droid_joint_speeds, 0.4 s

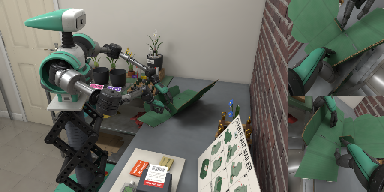R joints 76 37 -98 102 47 -51 47, 476 -36 886, -4 -5 -100, 84 53 -6, 53, tips 33 78 95, 27 144 96, -5 148 108, -9 37 60, -22 37 55. L joints 67 52 -87 89 73 -36 0, 533 179 864, 0 1 -100, -77 64 0, 68, tips 16 -29 116, 21 -106 124, 5 -118 123, -12 -107 122, -28 -104 102. Torso joints 331. Base. Camera 410 -1271 1650, 0 89 -45, 100 -2 -4

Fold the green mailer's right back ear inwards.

[-0.05, -0.44, 0.08, -0.26, -0.12, -0.38, 0.60, 0.42, 0.000, 0.000, 0.000, 0.000, 0.000, 0.000, 0.047, 0.012, -0.013, 0.000, 0.000, 0.000, 0.000, 0.000, 0.000, 0.00, 0.00, 0.00, 0.00, -0.01, 0.00, 0.01, 0.45, 0.000, 0.000, 0.000, 0.000, 0.000, 0.000, 0.000, 0.000, 0.000, 0.000, 0.000, 0.000, 0.000, 0.000, 0.000, 0.001, 0.000, 0.000, 0.000]
